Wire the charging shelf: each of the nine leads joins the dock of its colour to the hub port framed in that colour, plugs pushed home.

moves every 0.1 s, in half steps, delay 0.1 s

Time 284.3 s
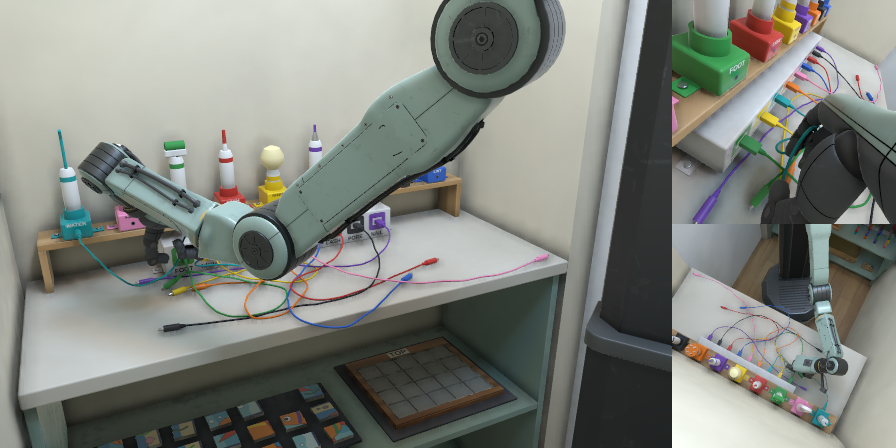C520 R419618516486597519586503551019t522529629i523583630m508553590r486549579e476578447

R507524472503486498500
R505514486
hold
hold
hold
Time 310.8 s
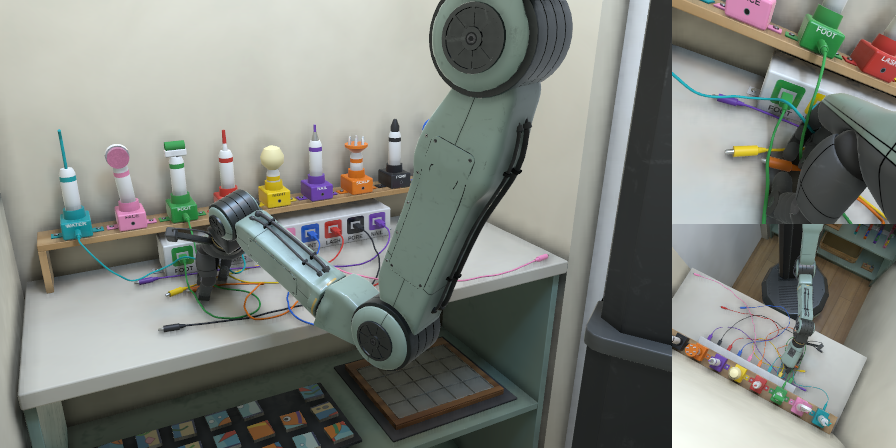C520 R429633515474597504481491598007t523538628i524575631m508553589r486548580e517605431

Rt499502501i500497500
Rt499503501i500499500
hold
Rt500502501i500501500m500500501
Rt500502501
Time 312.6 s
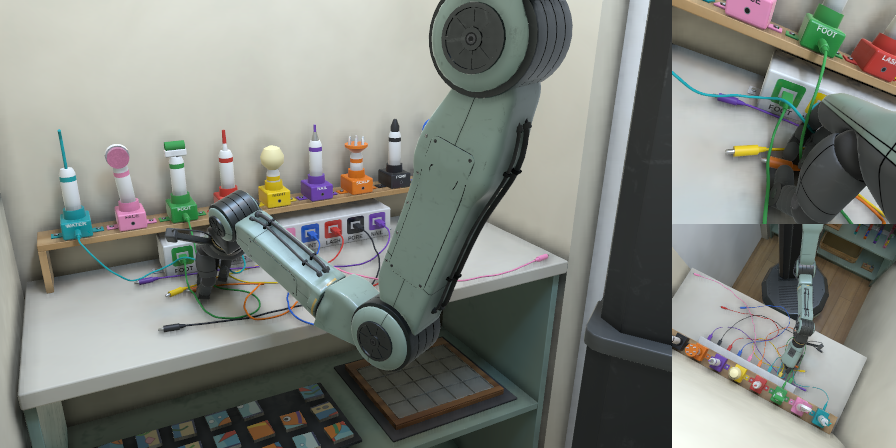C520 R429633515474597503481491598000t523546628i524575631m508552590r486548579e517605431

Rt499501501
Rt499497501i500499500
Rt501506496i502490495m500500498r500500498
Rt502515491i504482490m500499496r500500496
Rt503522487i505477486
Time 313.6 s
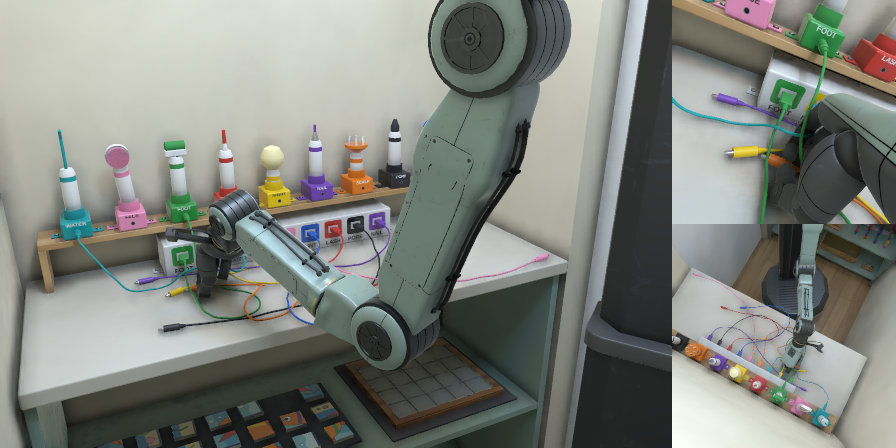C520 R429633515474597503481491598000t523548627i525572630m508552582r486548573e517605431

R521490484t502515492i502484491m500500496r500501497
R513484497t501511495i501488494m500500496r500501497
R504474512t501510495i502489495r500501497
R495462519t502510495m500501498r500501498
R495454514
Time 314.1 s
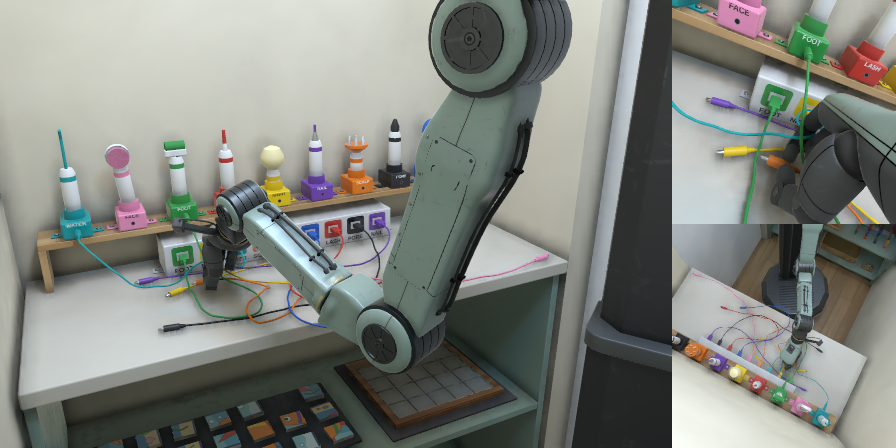C520 R433629514474597503481491598000t522548628i524571630m508552576r486550568e519606430

R500452503m500502499r500502500
R502464496
R500484497
hold
hold
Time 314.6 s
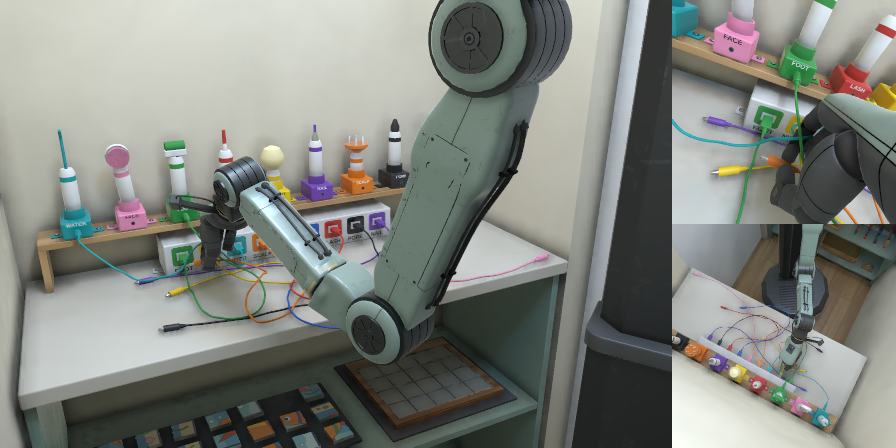C520 R433619515474597503481491598000t522548628i524571630m508554575r486552567e516604433

hold
hold
R512500496496498495500
R525502493493494490500
R540506492491490492500
R551512488490490493500
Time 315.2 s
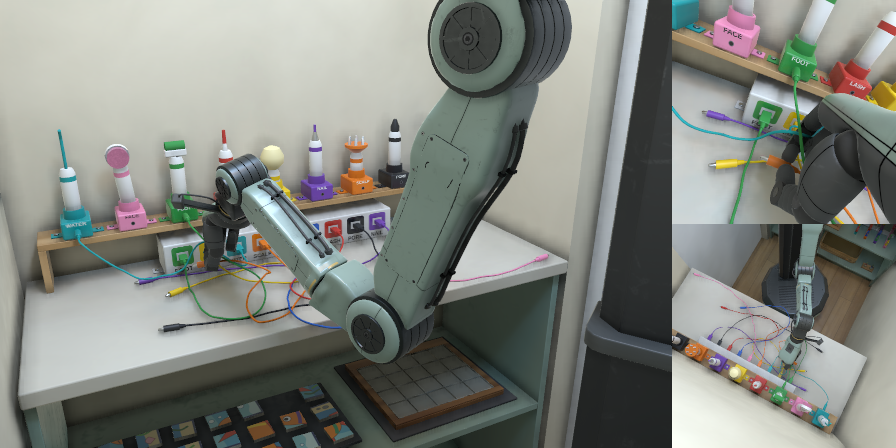C520 R435619514478597500479495598000t522548628i524571630m508554575r486552567e516604434

R556522485493490498500
R554532481497490500500t502513493i503487493m500500501r500499500
R536542488t502512494i502488494
R513546497t503514492i503485492
R502540499500500500500t503517490i503483490
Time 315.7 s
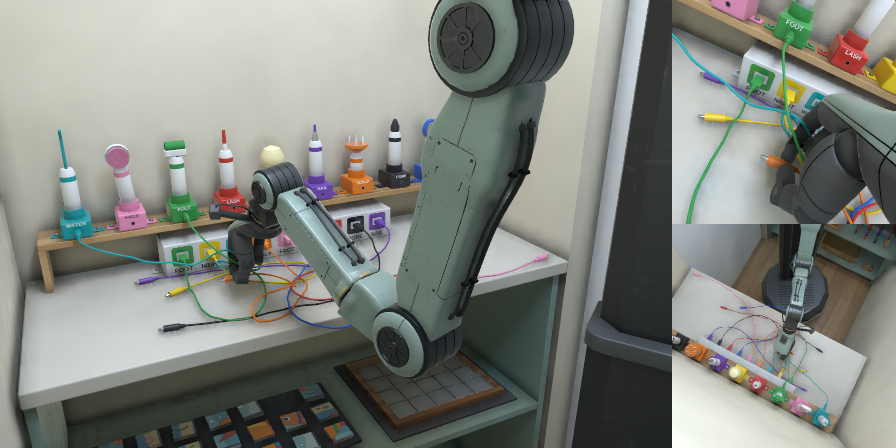C520 R449626510480598494470500595000t522548628i525571631m508554576r486552567e525607428

R500530500t502515491i503485491
R500514500t501509494i501490494m500499503r500499502
Rt500496499i500499498m500500507r500497507
Rt500487502i498506500m500499512r500498508
R500502500t500486503i499508501m500499510r500499507
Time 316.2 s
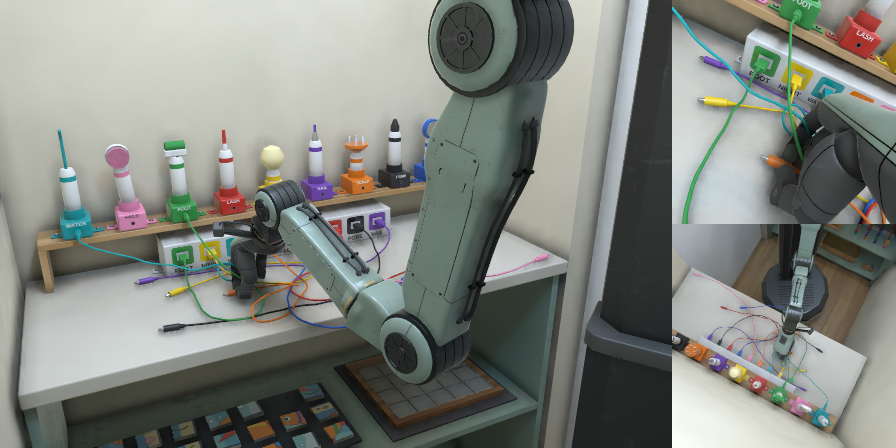C520 R449633510480598494470500595000t522547628i524571630m508553579r486550570e527608426

Rt500490501i499508501m500500509r500500506
Ri499505500m500501506
hold
hold
Rt500501500i500499500
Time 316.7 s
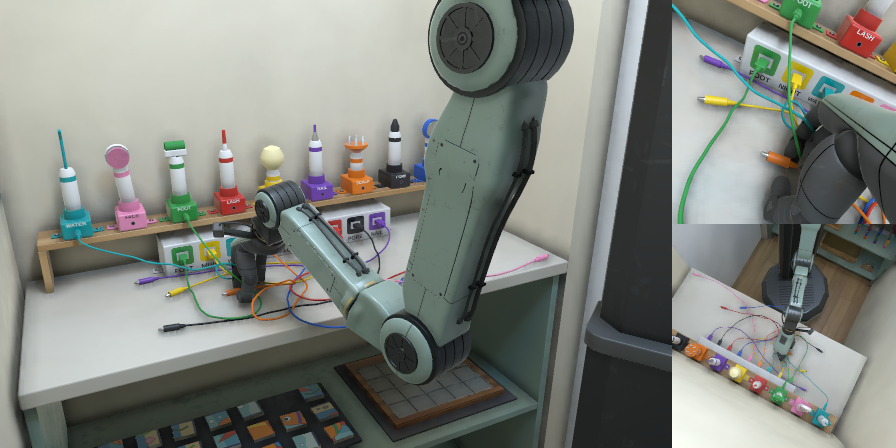C520 R449633510480598494470500595014t522534629i523581631m508553592r486549579e527608426

Rm499500499
Ri500498500
Ri500498500m500500498
R500498500
R500488500t500503500i501496500m500500498
R500474500t500505498i501494498m500500498r500500499
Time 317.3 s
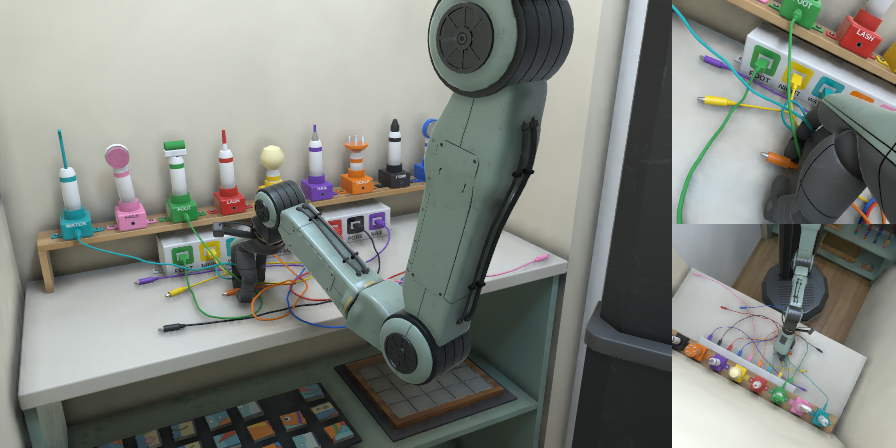C520 R449633510480598494470500595012t522535629i523579631m508553590r486549579e527608426

R505462504500496503500t500499500i500499500m500500499r500499500
R512458509498492504500t500499500i500499500
R515468519497484502500t500506498i501492497m500500499r500500499
R514480525497480502500t500499500i500499500m500500501r500500501
R513492523497482502500t500501500i500498500m500500501r500501500
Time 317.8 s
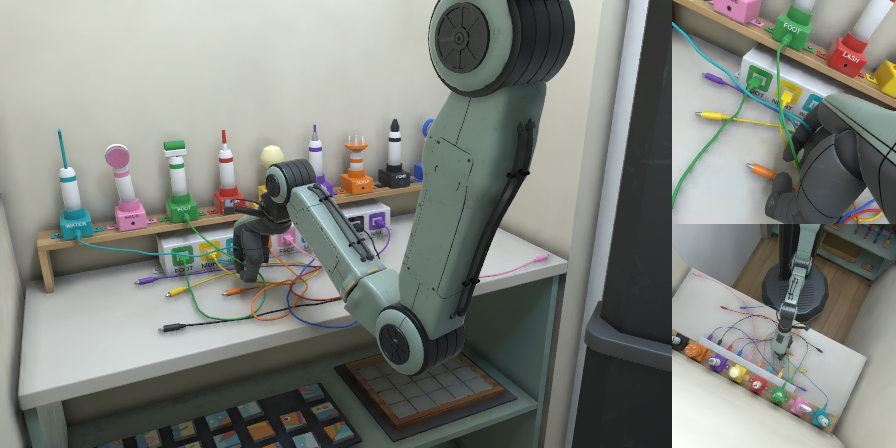C520 R451623513479597491462501592004t522540627i524573629m508552588r486548579e526607430

R511498514500488503500t500498502i500503502r500500501
R508498507501494502500i500501501m500500501
Rm500501501
hold
Ri499500500m500501501
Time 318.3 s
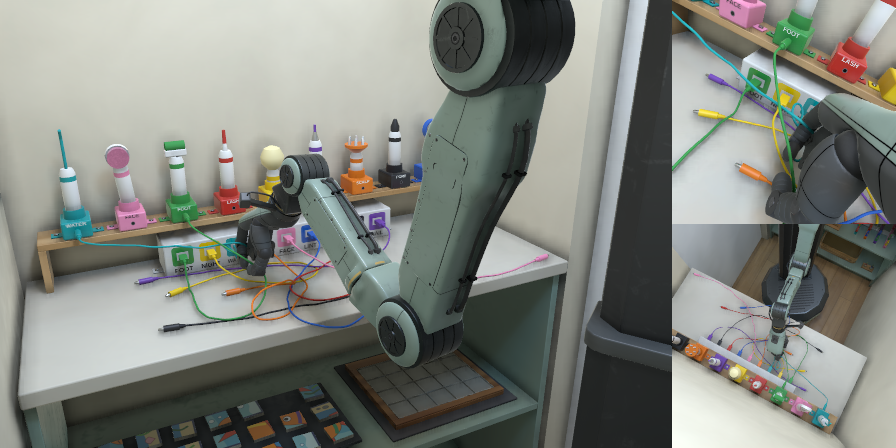C520 R453623516479597488454500589007t522538629i524575631m508552589r486548580e526606433

R498502497
R480516487500502500500
R466528478503504500500
R470532480503504500500
R484530489i500499500
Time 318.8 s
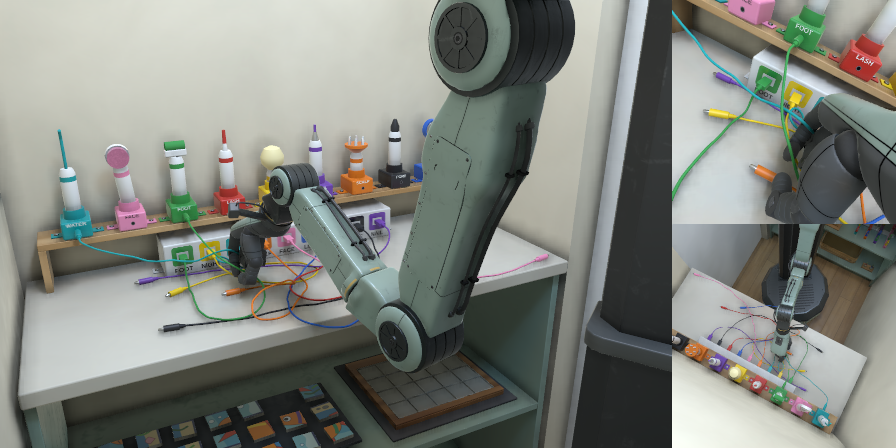C520 R448627513478597490456500590007t522538629i523576631m508553590r486548580e526607431

R495526496500502500500
R500520500
R500514500i500498499
R500510500
R500510500
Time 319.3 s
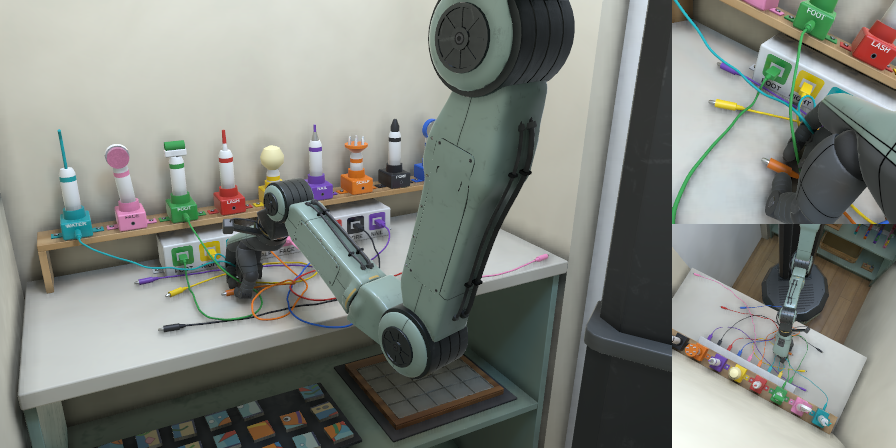C520 R447633512478597490457500590007t522538629i523576631m508553590r486548580e527607429

R500512500m499500500
hold
Ri500498500
Rt499501500i500497500
R500508500t499503501i500495501m501500500
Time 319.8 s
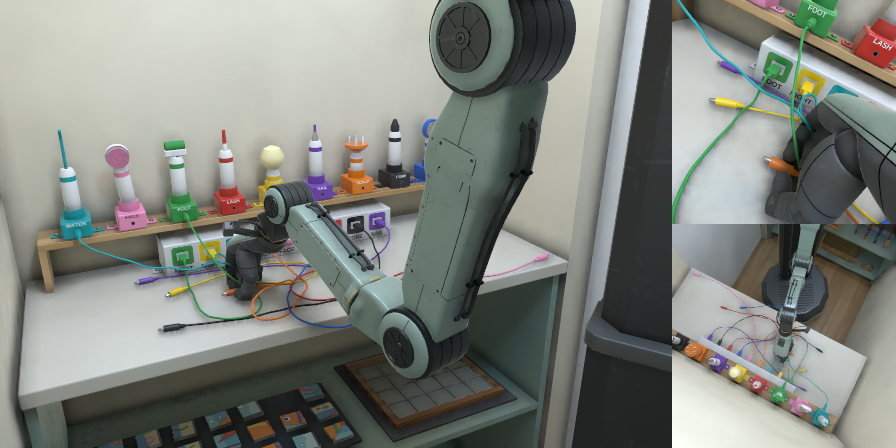C520 R447633512478597490457499590006t523538628i524575630m507553590r486548580e527607429

hold
Rt500503501i500501500
Rt500503501i500502500
hold
Rt500502501
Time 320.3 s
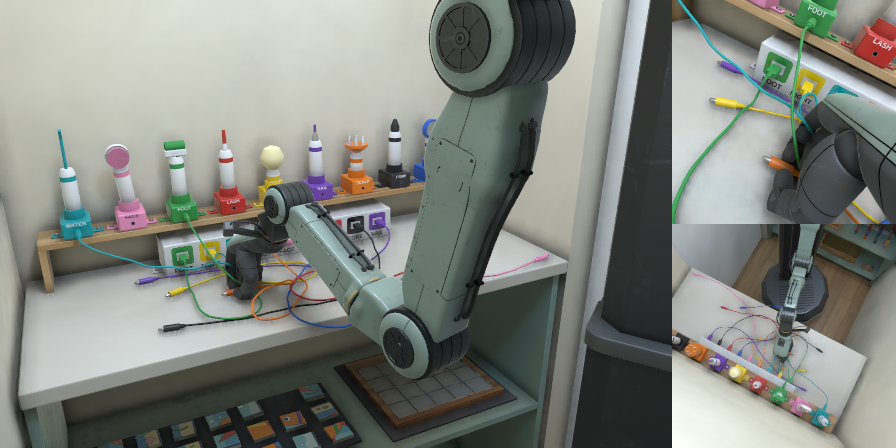C520 R447633512478597490457499590002t523542628i524573630m508552589r486548580e527607428

Rt500503500
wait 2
Rt499502501
hold
Rt500497500
Rt500507496i501491496m500500498r500500498
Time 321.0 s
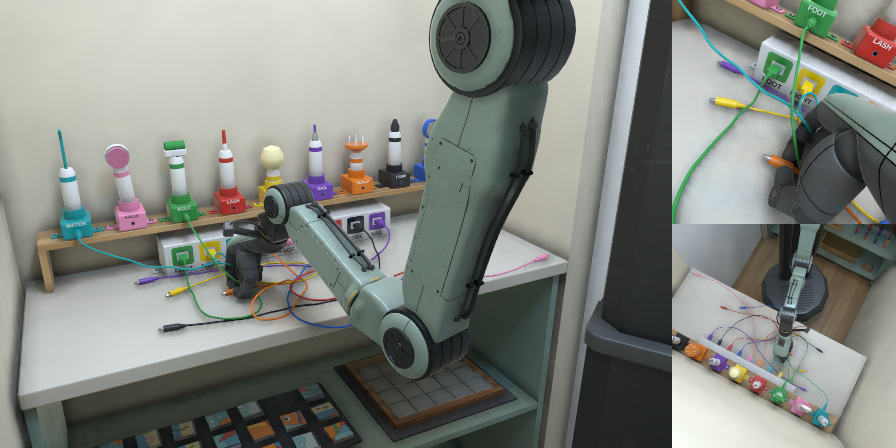C520 R447633512478597490457499590000t523546628i524574630m508553590r486548580e527608428

Rt502516491i503482491m500499496r500500496
Rt503522487i505477487
R502500499t503522487m500500496r500500496
R500492500m500500496r500500497
R500484500t503521488i504480488m500500496r500500497
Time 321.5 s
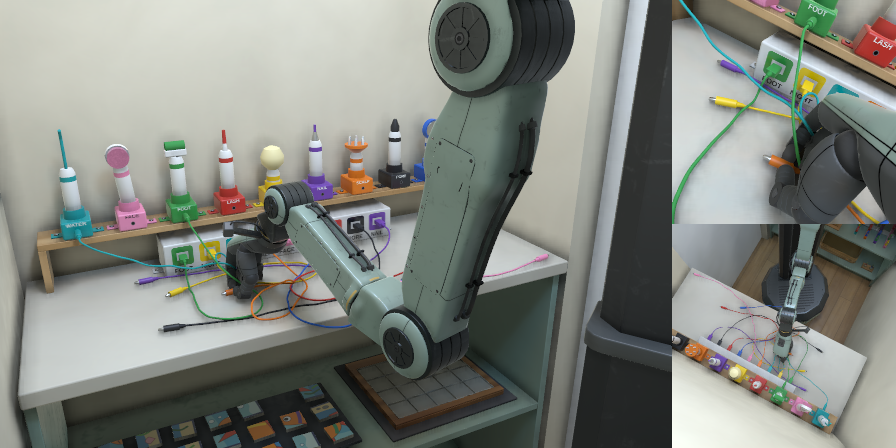C520 R447634512478597490457500590000t523547627i524570629m508552585r486548575e527608428

R500476500t502517491i503483491m500500496r500501497
R502468499t502513493i503486493m500500496r500501497
R500458497t501510495i500489495m500500496r500501497
R500454497m500500496r500501497
R502454496i500489494m500501497r500501497
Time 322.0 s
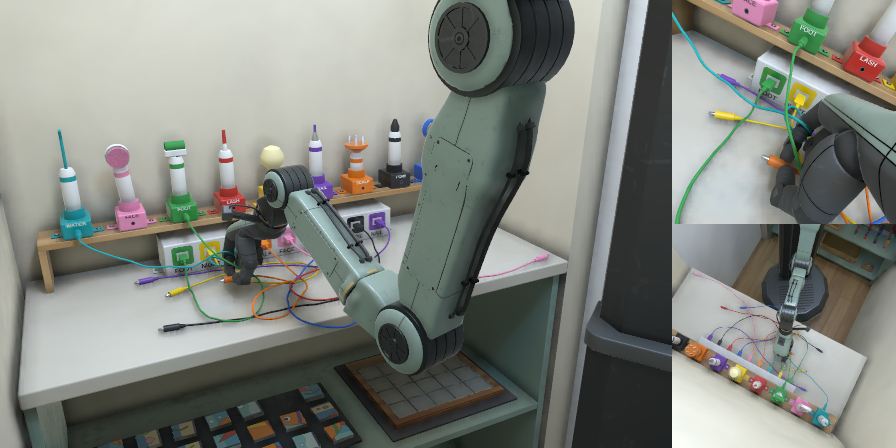C520 R447626511478597490457499590000t522547628i526570631m509552579r486549570e526607430

R504466495
R500484497t503511495m500502499r500502499
hold
R500500500
hold
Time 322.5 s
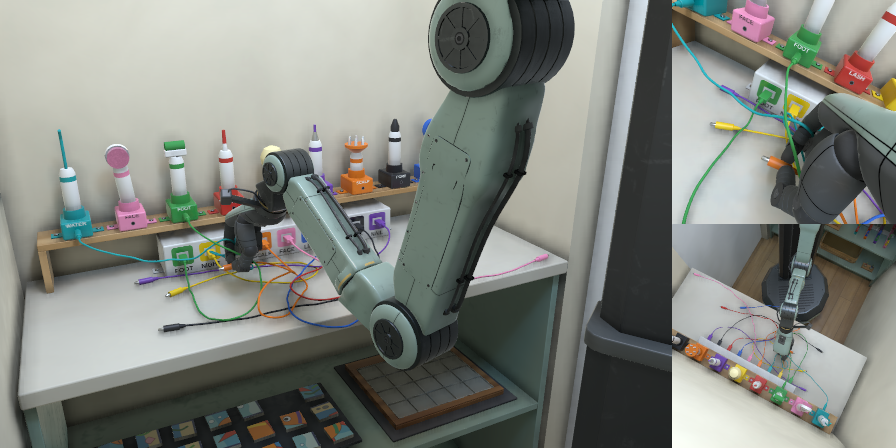C520 R447619511478597490457500590000t521547628i524570631m508554575r486552567e524606432

hold
hold
hold
R506506501499496496500
R510516500501492492500
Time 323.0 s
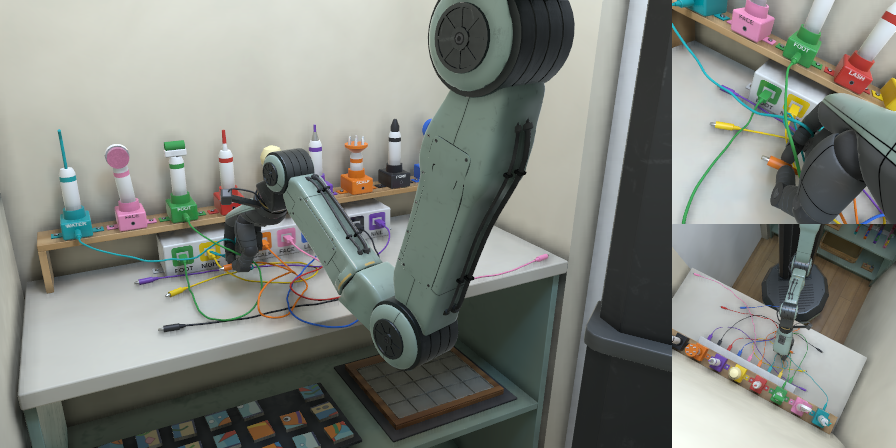C520 R448619511478597490457500590000t521547628i524570631m508554575r486552567e524606432

R513528500502490493500
R515540496504490495500
R510544497
R504540499i502488494
R500532500
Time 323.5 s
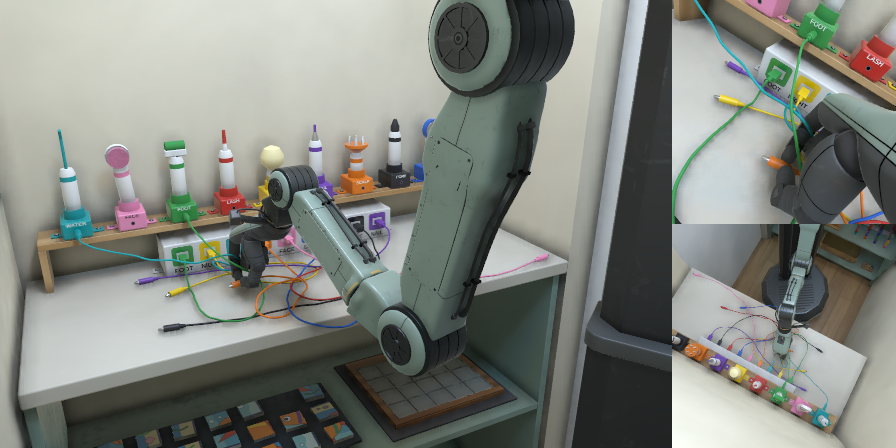C520 R451629510485598490450501587000t521547628i524570631m508554575r486552567e527607430

R500526500i502489494
R500514500t502506496i502493495m500499503r500499502
Rt501495500i500502498m500499507r500497508
Rt501489501i499508500m500497510r500499508
Rt500488502i498509501m499499510r500497509
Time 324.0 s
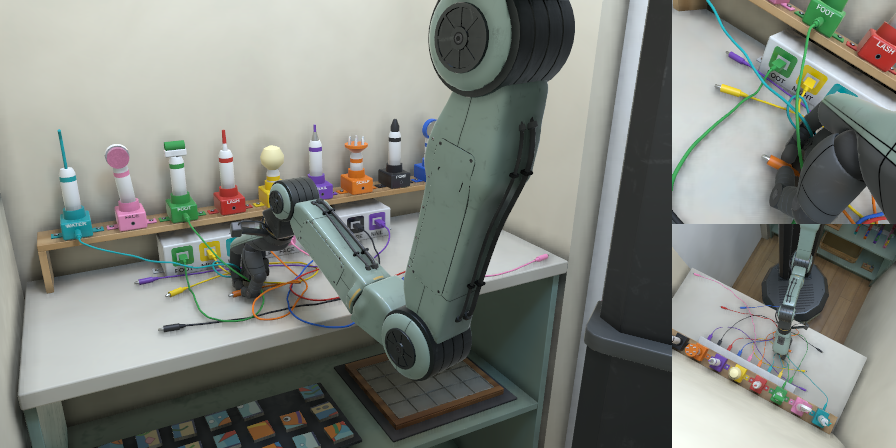C520 R451633510484598491450501587000t522544628i525571629m509553580r486550573e528608428

Rt500491500i499508501m499500509r500499506
Rt500497500
Rm500501503r500500501
hold
hold
R500482500t500503500i500497500m500500499
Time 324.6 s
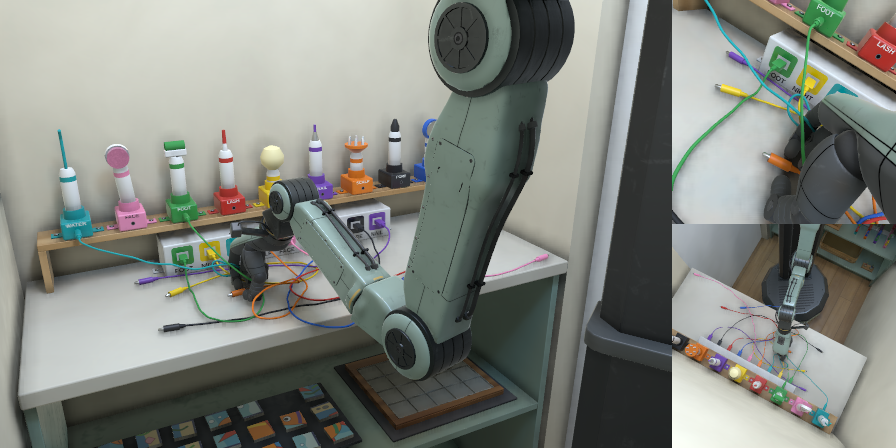C520 R451633510485598491450501587013t522535629i523581631m508553591r486548580e528608428

R503464500i500495500
R513456507500496503500t500500499i500499500m500500499
R524458515496492505500t501505497i501495497m500500498r500500499
R527472519495490506500t500498500i500498500m500500499r501500500
R526488521495490506500t500498500i500499500r500500501
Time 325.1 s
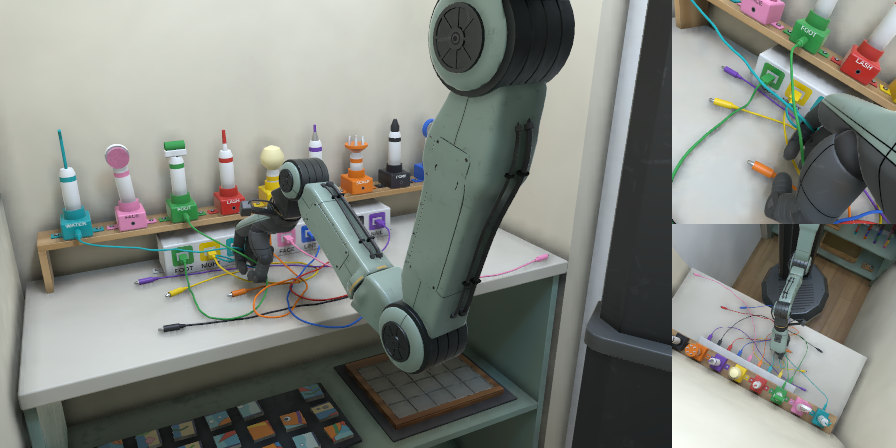C520 R454624512483598489448500585009t522537628i524577630m508552589r486548580e527607431

R515498513t500505498i501493498m500500499r500500498
Rt500500501i500499501m500500501r499500500
Rt500502500i500497499m500500501
Rt499498502i499502502r500500501
Rt500499501m500501501
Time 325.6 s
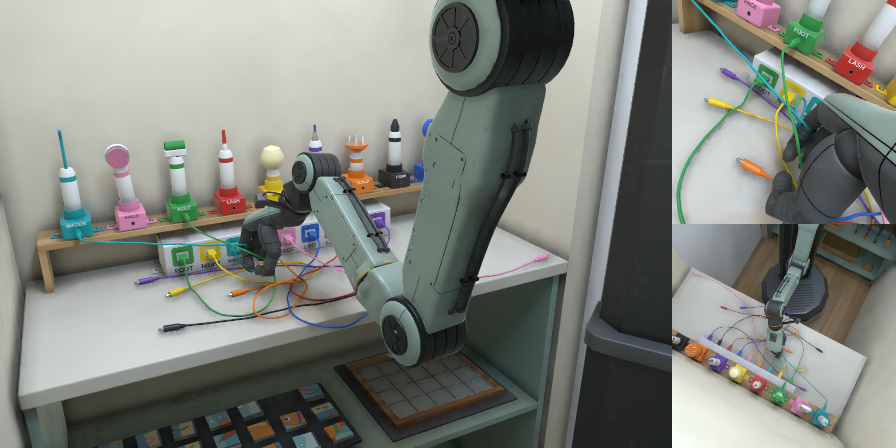C520 R457623514481597486444501583005t523539628i524574630m508552589r486548579e528607434

R499502498500502503500m500501502
R479514489500506503500i500501500
R461528479501510502500
R467532483501508502500i500499499
R483530491
